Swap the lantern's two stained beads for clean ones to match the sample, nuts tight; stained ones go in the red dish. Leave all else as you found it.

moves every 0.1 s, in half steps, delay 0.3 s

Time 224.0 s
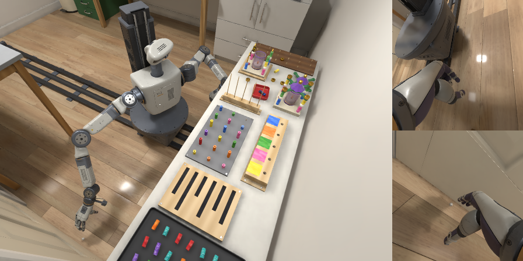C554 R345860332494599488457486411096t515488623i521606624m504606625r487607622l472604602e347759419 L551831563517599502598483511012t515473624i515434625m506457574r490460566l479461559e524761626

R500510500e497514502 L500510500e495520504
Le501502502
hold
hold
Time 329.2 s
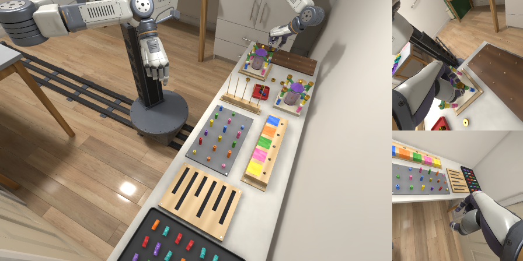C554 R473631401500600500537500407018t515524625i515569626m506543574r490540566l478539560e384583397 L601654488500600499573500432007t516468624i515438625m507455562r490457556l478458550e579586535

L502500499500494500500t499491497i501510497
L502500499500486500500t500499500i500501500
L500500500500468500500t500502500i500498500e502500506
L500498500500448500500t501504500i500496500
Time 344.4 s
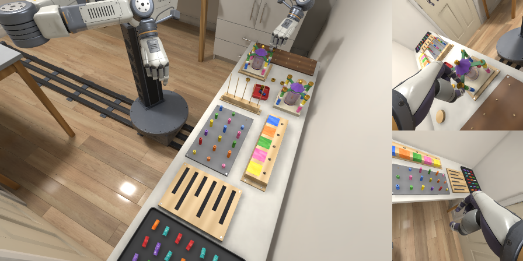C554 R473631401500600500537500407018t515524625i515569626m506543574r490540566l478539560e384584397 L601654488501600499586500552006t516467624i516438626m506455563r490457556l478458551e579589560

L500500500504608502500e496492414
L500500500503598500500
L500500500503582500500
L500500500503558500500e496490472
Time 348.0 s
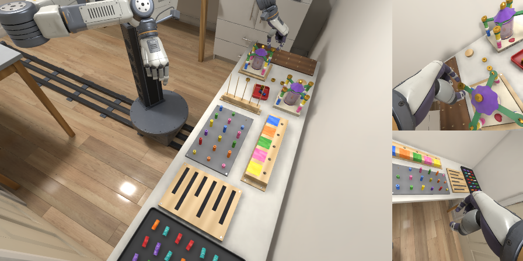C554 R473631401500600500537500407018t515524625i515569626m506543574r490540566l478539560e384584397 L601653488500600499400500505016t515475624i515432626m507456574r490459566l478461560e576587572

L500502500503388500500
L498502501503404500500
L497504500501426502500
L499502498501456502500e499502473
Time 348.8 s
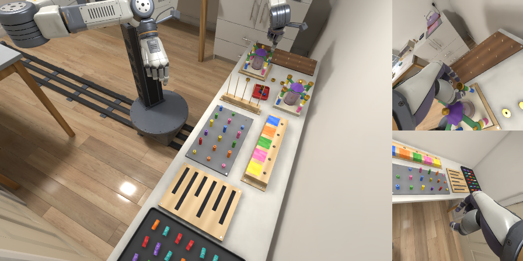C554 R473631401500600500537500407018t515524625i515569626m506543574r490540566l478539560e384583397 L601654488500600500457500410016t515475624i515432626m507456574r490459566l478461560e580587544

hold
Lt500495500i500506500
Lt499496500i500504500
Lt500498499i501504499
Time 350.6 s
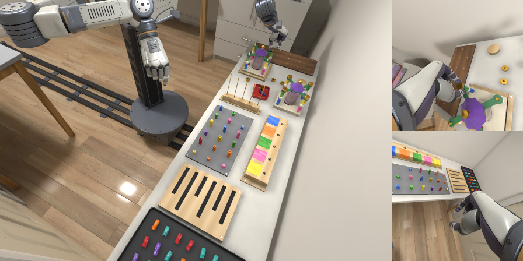C554 R473631401501600500537500407018t515524625i515569626m506543574r490540566l478539560e384584397 L601654488500600500400500493007t515469624i515439626m507456566r490459558l479460552e577587570

L500500503498590501500m500499499r500499499l500499499
L501500502498582501500
L501502502498576501500
L501500502498574501500
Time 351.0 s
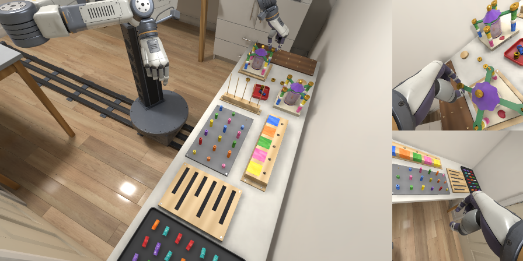C554 R473631401501600500537500407018t515524625i515569626m506543574r490540566l478539560e384583397 L601654488500600501422499562006t515469624i515439626m507456563r490458556l478459551e571589585

L501500502498572501500
L503502500501572502500
L503500500501574502500
Re501500502 L503500500500578503500e518492461
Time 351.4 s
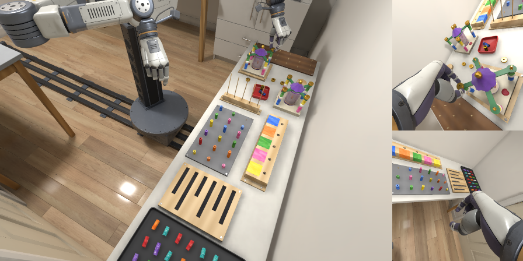C554 R473631401501600500537500407018t515524625i515569626m506543574r490540566l478539560e384583397 L601654488501600500467500594007t515469624i515439626m507455562r490457556l478458550e570589588

L503500500500586503500
L503500500501594502500
L501502502501602502500
L501500502500606503500e526496401
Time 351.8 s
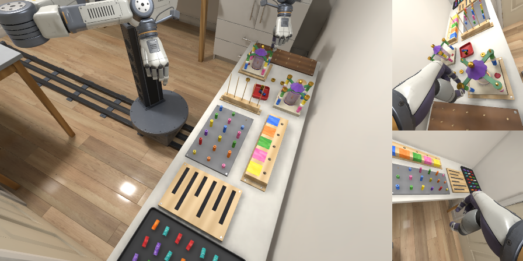C554 R473631401501600500537500407018t515524625i515569626m506543574r490540566l478539560e384584397 L601654488501600500520500598007t516469624i516439626m507455562r490457556l478458550e573588580

L503500500501606504500
L502500499501606502500
L502500499503608500500
L500500500503606500500e504498401
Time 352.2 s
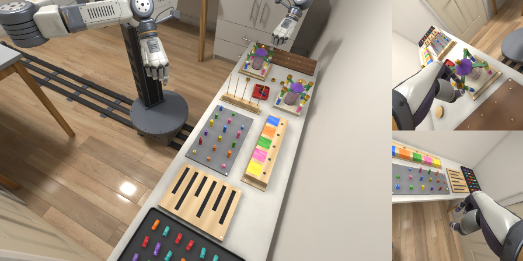C554 R473631401501600500537500407018t515524625i515569626m506543574r490540566l478539560e384583397 L601654488501600499581500559007t516468624i515438626m507455562r490457556l478458550e579588562

L502500499503606500500
L502500499503604500500
L502500499504592502500e494494444
L502500499503572500500
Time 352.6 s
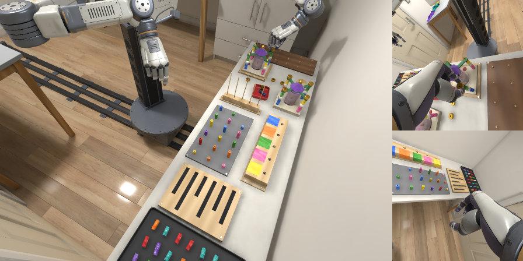C554 R473631401500600500537500407018t515524625i515569626m506543574r490540566l478539560e384583397 L601654488501600499599499487006t517468624i515438626m507455562r490457556l478458550e580588543

L500500497503542500500
L499500498503516500500
hold
hold
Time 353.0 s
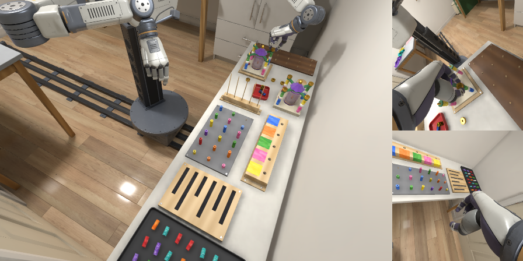C554 R473631401501600500537500407018t515524625i515569626m506543574r490540566l478539560e384583397 L601654488500600499575499434006t517468624i515438626m507455562r490457556l478458550e579587536

L500500500500500500500t499492498i502511497
Lt500499500i500501500
Lt500502500i500498500
Lt500504500i500496500
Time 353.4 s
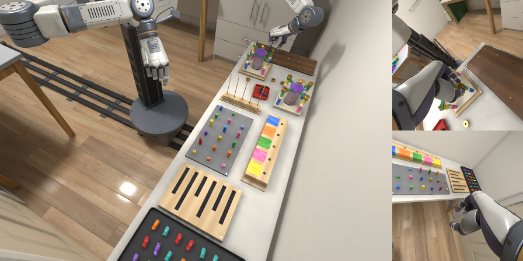C554 R473631401501600500537500407018t515524625i515569626m506543574r490540566l478539560e384583397 L601654488500600500573500432007t517469624i515437626m507455562r490457556l478458550e579587535

L500500500t499506499i500494499m500500502r500501502l500501501
Lm500500504r500501504l500501503
Lt498503500i500498500m499501506r500502508l501502506
Lm499500506r500501506l500500504
L500498500m500501504l500500502
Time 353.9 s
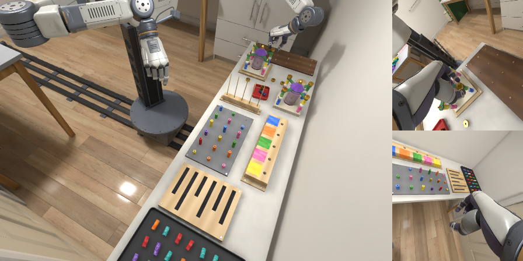C554 R473631401500600500537500407018t515524625i515569626m506543574r490540566l478539560e384583397 L601654488500600500573500432016t517474624i515432625m507455564r490458557l478459552e579587535

L500494500r500500502l500500502
L500488500m500500502r500500502
L502480499m500500502r500500502
L502476496500490500500r500500502l500500502
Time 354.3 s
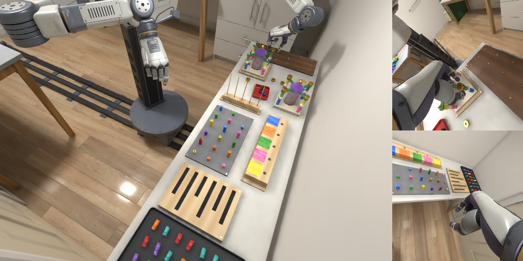C554 R473631401500600500537500407018t515524625i515569626m506543574r490540566l478539560e384583397 L601654488500600500573500432016t515475624i515431626m507456570r490459564l478460556e579587536

L504478489500476500500m500500502
L508490478500454500500e497500487
L513508467500432500500m500500502l501501501e497506480
L516520459500414500500
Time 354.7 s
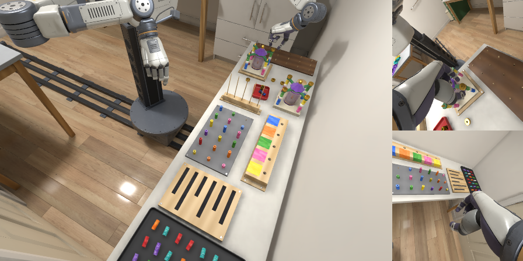C554 R473631401501600500537500407018t515524625i515569626m506543574r490540566l478539560e384583397 L602649487500600500578500437016t515475624i515431626m507456572r490460566l478460559e579586536

L517530456500406500500
L517534456500402500500
L517534456499400498500e506516531
L518534455497402500500
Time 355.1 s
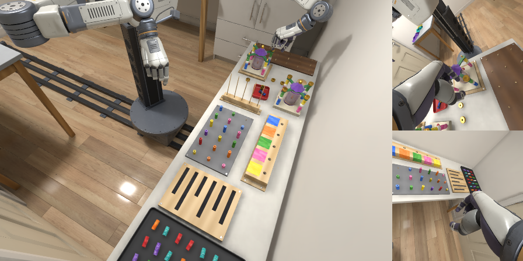C554 R473631401501600500537500407018t515524625i515569626m506543574r490540566l478539560e384583397 L604653479500600501599500490016t515475624i515431626m507456574r490460566l479461560e579589532

L518536455497402500500
L516540455499402498500
L516538455499400498500e505500552
L516540455499400498500e502494544
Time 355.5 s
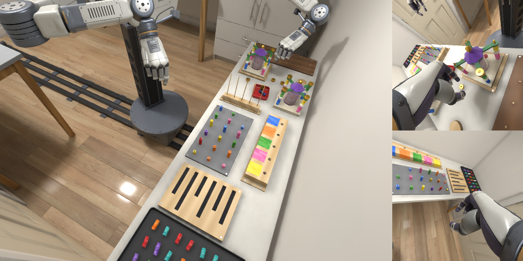C554 R473631401501600500537500407018t515524625i515569626m506543574r490540566l478539560e384583397 L608660470499600501582500557016t515475624i515431626m507456574r490460566l479461560e580593539

L517542456499402498500e501488527
L514542459496412498500e502486509
L511542466498426497500e501480492
L506534475499446498500
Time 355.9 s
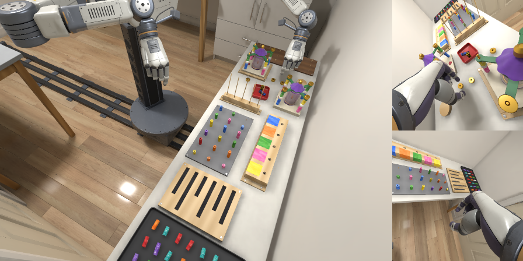C554 R473631401501600500537500407018t515524625i515569626m506543574r490540566l478539560e384584397 L612669461499600502524499597016t515475624i515431626m507456574r490460566l479461560e580592547

L503520485499472498500
L501510494499488498500
hold
hold
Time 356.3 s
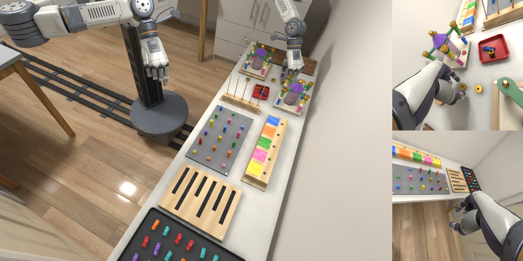C554 R473631401500600500537500407018t515524625i515569626m506543574r490540566l478539560e384584397 L614675455499600500484499599016t515475624i515431626m507456574r490460566l479461560e580589544

hold
L500506500
L500510500
L500514500
L500514500
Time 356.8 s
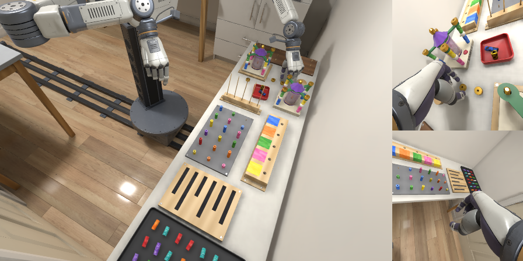C554 R473631401500600500537500407018t515524625i515569626m506543574r490540566l478539560e384584397 L614676455500600500482500598016t515475624i515431626m507456574r490460566l479461560e580589544

L500514500
L500510500
L500506500
hold
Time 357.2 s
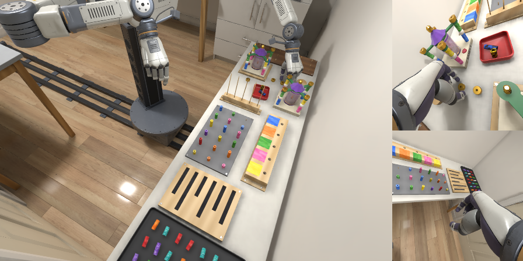C554 R473631401500600500537500407018t515524625i515569626m506543574r490540566l478539560e384584397 L614679455500600500482500598016t515475624i515431626m507456574r490460566l479461560e580591543

hold
hold
Lt500495500i500506500
hold
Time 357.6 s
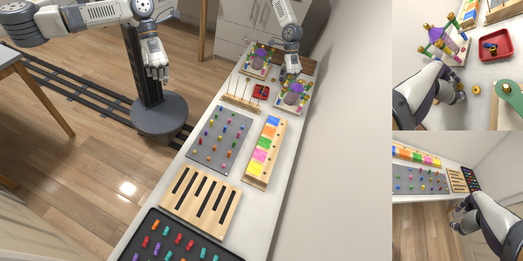C554 R473631401500600500537500407018t515524625i515569626m506543574r490540566l478539560e384584397 L614680455500600500482500598016t515475624i515432626m507456574r490460566l479461560e580592543

Li500507500
Lt499496500i500505500
Lt499500500i500503499
Lt500494498i501508497m500500499r500500499l500500499
Lt502487496i502513495m500500497r500500497l500500497
